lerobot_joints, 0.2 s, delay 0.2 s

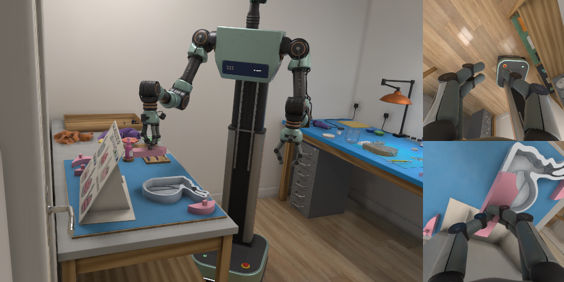R joints 22 12 90 17 -105 -66, 544 -292 199, 10 9 -99, 37 92 12, 0, tips 0 -8 144, 12 -2 142, -12 12 147. L joints 8 10 107 11 -115 93, 444 281 189, 0 0 -100, 0 -100 0, 30, tips 0 24 146, 12 -23 147, -12 -23 147. Torso joints 877. Base. Camera 1942 368 691, -92 -26 -29, -29 95 8
{"right_j1.pos": 21.5, "right_j2.pos": 12.3, "right_j3.pos": 89.7, "right_j4.pos": 17.3, "right_j5.pos": -105.1, "right_j6.pos": -66.4, "right_grip.pos": 0, "right_thumb_x.pos": 0.0, "right_thumb_y.pos": -8.1, "right_thumb_z.pos": 144.2, "right_index_x.pos": 11.5, "right_index_y.pos": -1.8, "right_index_z.pos": 142.2, "right_middle_x.pos": -11.5, "right_middle_y.pos": 11.5, "right_middle_z.pos": 147.3, "left_j1.pos": 7.9, "left_j2.pos": 9.8, "left_j3.pos": 107.5, "left_j4.pos": 10.7, "left_j5.pos": -115.1, "left_j6.pos": 93.2, "left_grip.pos": 24, "left_thumb_x.pos": 0.0, "left_thumb_y.pos": 24.3, "left_thumb_z.pos": 145.7, "left_index_x.pos": 11.5, "left_index_y.pos": -22.9, "left_index_z.pos": 146.8, "left_middle_x.pos": -11.5, "left_middle_y.pos": -22.9, "left_middle_z.pos": 146.8, "t1.pos": 876.9, "forward.pos": 0.0, "left.pos": 0.0, "turn_left.pos": 0.0}

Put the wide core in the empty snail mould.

{"right_j1.pos": 25.3, "right_j2.pos": -0.2, "right_j3.pos": 75.2, "right_j4.pos": 5.2, "right_j5.pos": -94.1, "right_j6.pos": -67.7, "right_grip.pos": 0, "right_thumb_x.pos": 0.0, "right_thumb_y.pos": 10.9, "right_thumb_z.pos": 134.2, "right_index_x.pos": 11.5, "right_index_y.pos": -9.4, "right_index_z.pos": 138.2, "right_middle_x.pos": -11.5, "right_middle_y.pos": -14.0, "right_middle_z.pos": 133.8, "left_j1.pos": 7.8, "left_j2.pos": 9.8, "left_j3.pos": 107.6, "left_j4.pos": 10.7, "left_j5.pos": -115.1, "left_j6.pos": 93.2, "left_grip.pos": 23, "left_thumb_x.pos": 0.0, "left_thumb_y.pos": 24.9, "left_thumb_z.pos": 146.2, "left_index_x.pos": 11.5, "left_index_y.pos": -22.6, "left_index_z.pos": 147.0, "left_middle_x.pos": -11.5, "left_middle_y.pos": -22.6, "left_middle_z.pos": 147.0, "t1.pos": 877.0, "forward.pos": 0.0, "left.pos": 0.0, "turn_left.pos": 0.0}
